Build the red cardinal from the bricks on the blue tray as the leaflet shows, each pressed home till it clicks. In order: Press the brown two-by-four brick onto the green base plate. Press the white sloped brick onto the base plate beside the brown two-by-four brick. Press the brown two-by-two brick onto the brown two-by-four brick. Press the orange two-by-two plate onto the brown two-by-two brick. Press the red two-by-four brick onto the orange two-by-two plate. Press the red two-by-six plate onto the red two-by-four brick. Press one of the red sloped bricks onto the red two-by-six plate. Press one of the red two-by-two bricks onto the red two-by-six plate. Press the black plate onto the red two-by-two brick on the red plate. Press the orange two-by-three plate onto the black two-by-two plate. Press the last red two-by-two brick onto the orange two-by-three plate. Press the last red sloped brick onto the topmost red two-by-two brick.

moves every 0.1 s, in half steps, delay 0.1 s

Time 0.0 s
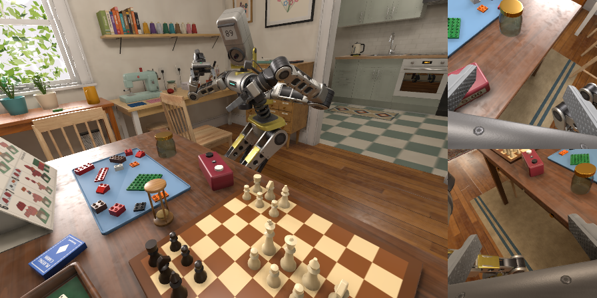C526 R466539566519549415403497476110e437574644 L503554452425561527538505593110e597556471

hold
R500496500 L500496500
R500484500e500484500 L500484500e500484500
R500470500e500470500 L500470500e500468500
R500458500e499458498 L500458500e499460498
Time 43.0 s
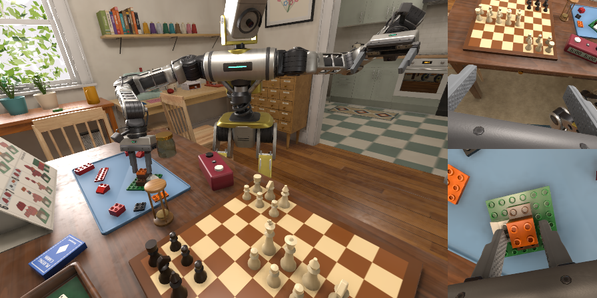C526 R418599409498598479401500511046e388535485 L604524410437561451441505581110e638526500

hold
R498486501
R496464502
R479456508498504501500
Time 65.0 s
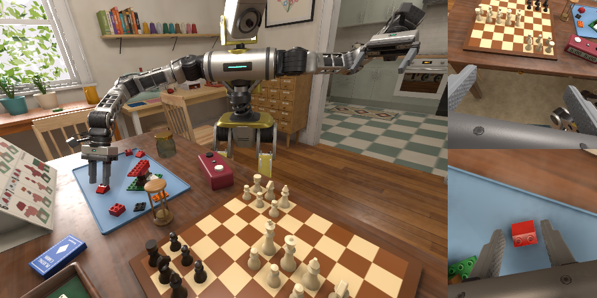C526 R383601399489592461404500528046e387535490 L604524410437561451441505581110e638526500

R500526500
R502532499
R500526500
R500516500
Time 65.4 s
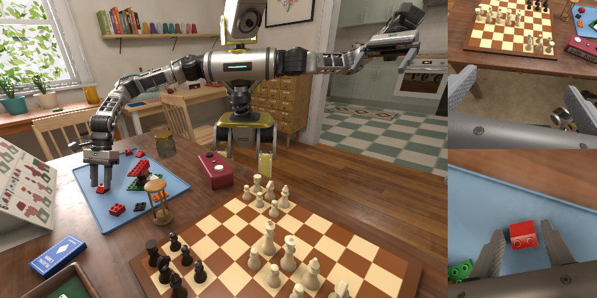C526 R383605398488592462404500529046e388536489 L604524410437561451441505581110e638526500

hold
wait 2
R500498500500500500460
R500498500500500500460
R500500500500500500460
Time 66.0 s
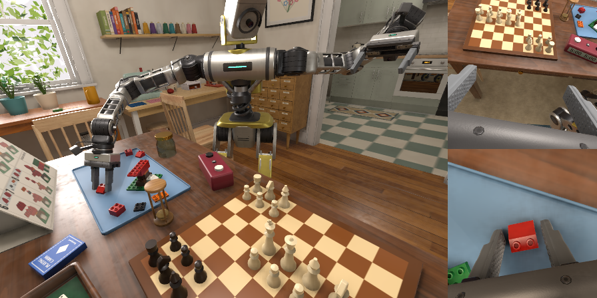C526 R383607398488592462404500529046e388537489 L604524410437561451441505581110e638526500

hold
hold
R500500500500500500460
R500500500500500500490
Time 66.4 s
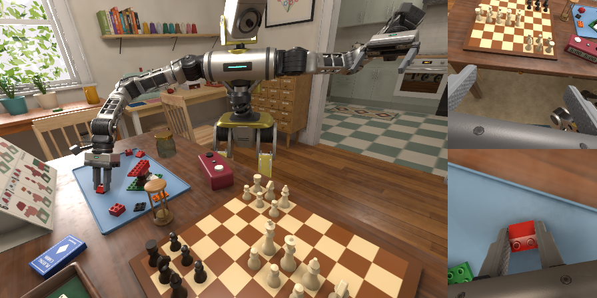C526 R383607398488592462404500529031e388537489 L604524410437561451441505581110e638526500

R500500500500500500490
R500488500500500500490
R500468500
R507444501500498500500
R519428502500496500500
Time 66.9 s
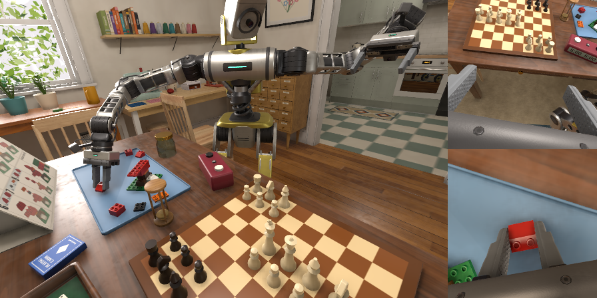C526 R383604398488592461404500529031e387536489 L604524410437561451441505581110e638526500

R538426506500494500500
R563440511500490500500
R580454514500488500500
R588466515502486499500
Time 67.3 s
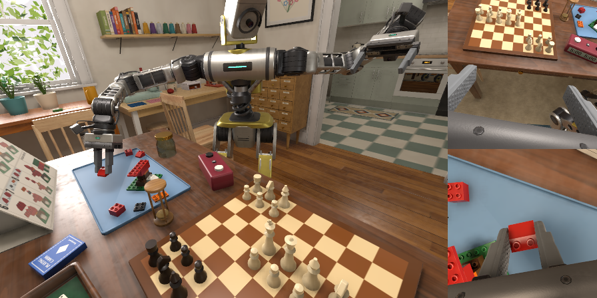C526 R392589400490591461403500524031e386532492 L604524410437561451441505581110e638526500

R589476514502486499500
R588482512500486500500e501496488
R571496509500488500500
R544516507502492499500
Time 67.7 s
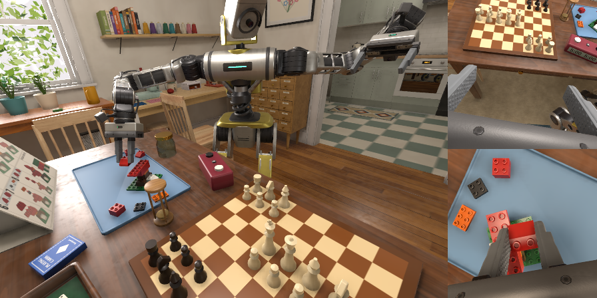C526 R411583403494591460401499514031e386531491 L604524410437561451441505581110e638526500

R520522504
R507512501
hold
R500500500
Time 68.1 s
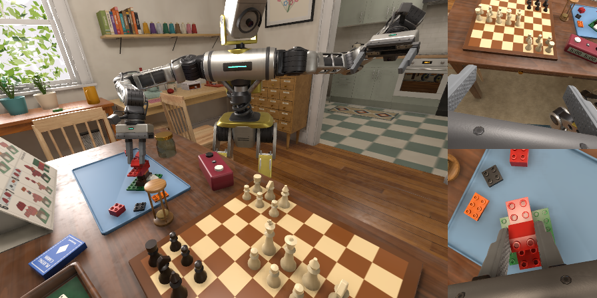C526 R417586404496592461401500511031e387532489 L604524410437561451441505581110e638526500

hold
R498502501
R500504500
R500506500
R500506500
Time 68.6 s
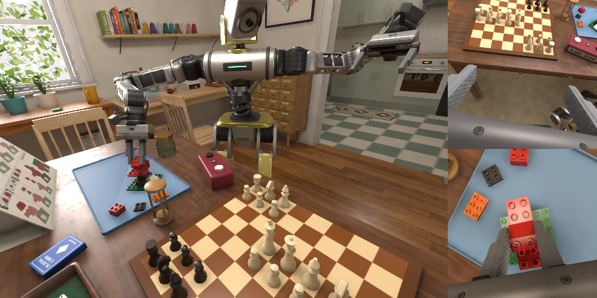C526 R417587404496592461401500511031e387532490 L604524410437561451441505581110e638526500

R500510500
R500514500
R501524502
R500534504504500498500
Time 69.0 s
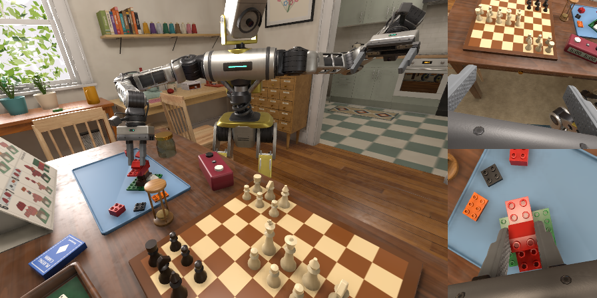C526 R417588404495591460401500511031e387532490 L605524410437561451441505581110e638526500

R500534504
R500534504
R502528504
R501518502
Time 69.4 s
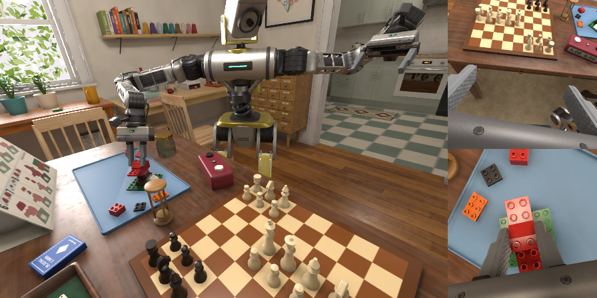C526 R417588404496591459401500511031e387533490 L605524411437561451441505581110e638526500

R501512502503500501500
hold
hold
hold
R501512502502500499515
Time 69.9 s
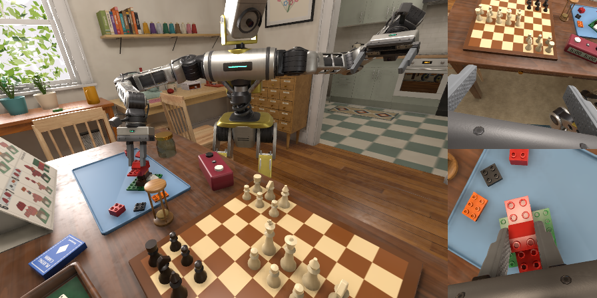C526 R417588404495591460401500511031e387533490 L605524410437561451441505581110e638526500

hold
hold
hold
R500486500
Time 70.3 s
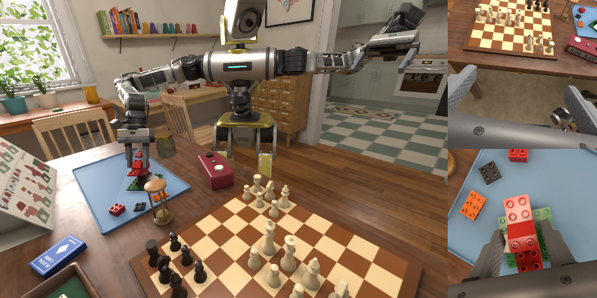C526 R417590404496592460401500511046e387533490 L604524410437561451441505581110e638526500

R500466500
R496456487500504500500
R490462461500510500500
R486484436500516500500
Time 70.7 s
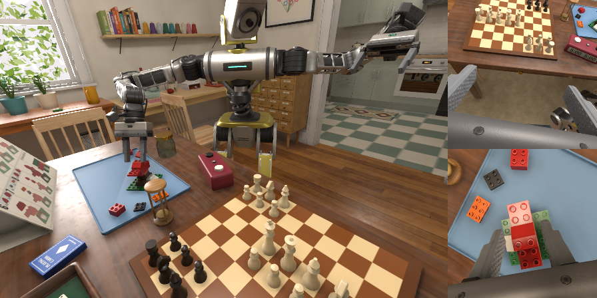C526 R417583402495592460401500513046e387532489 L604524410437561451441505581110e638526500

R482514422498520501500
R481534416498522501500e528520430
R480544414498524501500e535522427
R480548418496522502500e538522432
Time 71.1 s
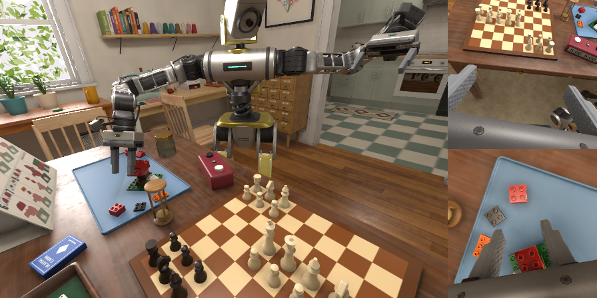C526 R413586385489591461404500528046e391535475 L604524410437561451441505581110e638526500

R483554428496520502500
R488554448498514501500
R494552474498506501500
R496536493498502501500
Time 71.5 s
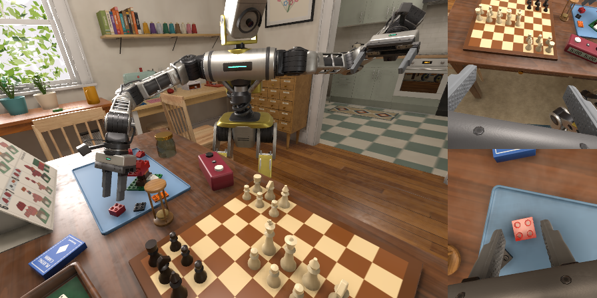C526 R410598371484591462408500540046e400540462 L604524410437561451441505581110e638526500

R497516499
hold
hold
hold
R501512502
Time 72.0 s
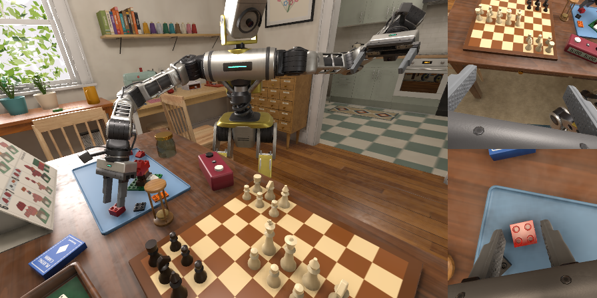C526 R409601371483591462408500540046e401542461 L604524410437561451441505581110e638526500

R503524501500498500500
R502528499
R500524500
R500514500
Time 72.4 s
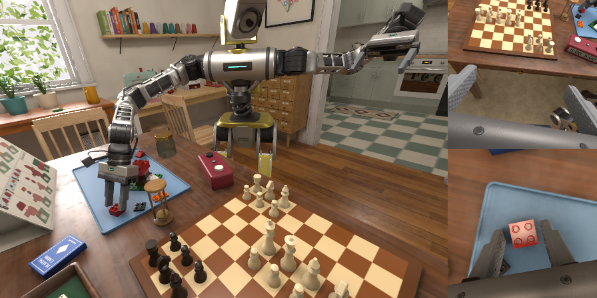C526 R410605371484591461408500539046e402544461 L604524410437561451441505581110e638526500

hold
hold
hold
R500500500500500500460
R500500500500500500460
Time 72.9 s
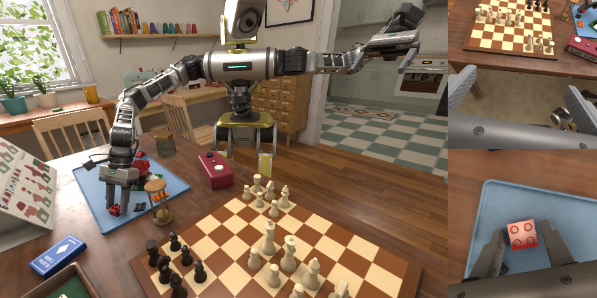C526 R410607371484591461408500539046e402545461 L604524410437561451441505581110e638526500

R500500500500500500460
R500500500500500500490
R500486500500500500490
R500464500500500500490
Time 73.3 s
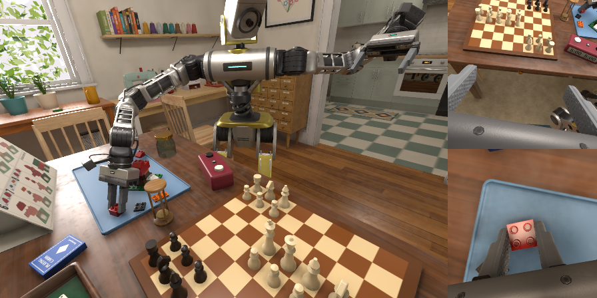C526 R410607371484591461408500539030e402545461 L604524410437561451441505581110e638526500

R500438504
R502418513500498500500
R505412529500494500500
R509422551500490500500
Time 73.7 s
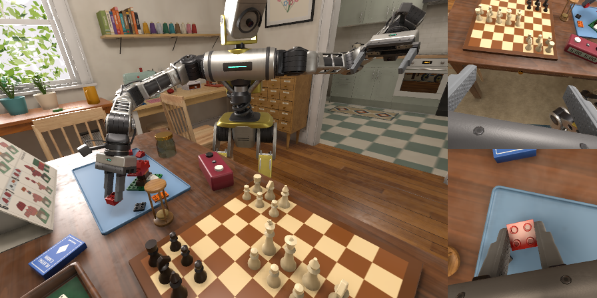C526 R410594372484591461408500539030e399540463 L604524410437561451441505581110e638526500

R514438573502486499500
R517452585502482499500
R518462591500480500500
R518472596502480499500
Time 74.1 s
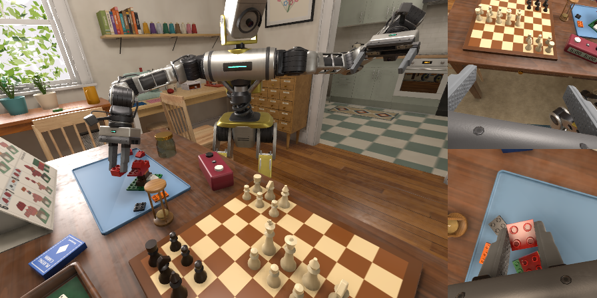C526 R413579386488590459404500529030e391534475 L604524410437561451441505581110e638526500

R521482597502480499500
R520494595502480499500
R516512573502484499500
R508532539
